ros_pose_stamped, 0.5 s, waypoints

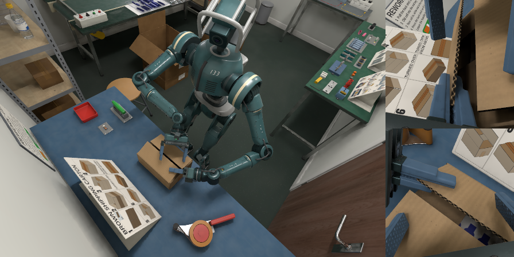R 466 162 146, 61 47 -64, 74 -62 25, 110. L 503 200 129, 53 -82 -22, -44 -4 -90, 3. Base. Camera 748 453 1019, -46 -33 -82, -71 70 11
right_pose: {position: {x: 0.4658, y: 0.1616, z: 0.1461}, orientation: {x: -0.798, y: -0.429, z: -0.417, w: 0.068}}
right_gripper: {position: 0.1099}
left_pose: {position: {x: 0.5032, y: 0.1999, z: 0.1285}, orientation: {x: -0.365, y: 0.691, z: -0.622, w: 0.056}}
left_gripper: {position: 0.0029}
base: {forward: 0.0000, left: 0.0000, turn_left: 0.000}

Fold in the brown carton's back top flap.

right_pose: {position: {x: 0.4675, y: 0.1601, z: 0.1299}, orientation: {x: -0.791, y: -0.430, z: -0.430, w: 0.068}}
right_gripper: {position: 0.1100}
left_pose: {position: {x: 0.5024, y: 0.1995, z: 0.1279}, orientation: {x: -0.364, y: 0.691, z: -0.622, w: 0.055}}
left_gripper: {position: 0.0002}
base: {forward: -0.0001, left: -0.0004, turn_left: 0.000}
